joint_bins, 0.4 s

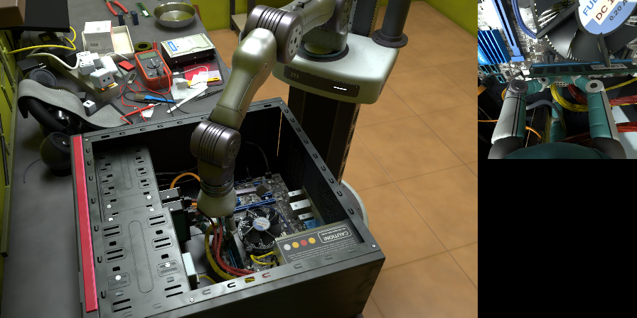R joints 1 71 53 55 -13, 557 -12 36, 1 0 -100, 98 20 1, 12, tips 0 -12 121, 13 7 122, -10 6 121. Torso joints 597. Camera 1011 259 745, -64 -32 -70, -46 89 1

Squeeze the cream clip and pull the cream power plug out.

129 127 126 131 127 59 128 128 128 128 128 128 128 128 128 128
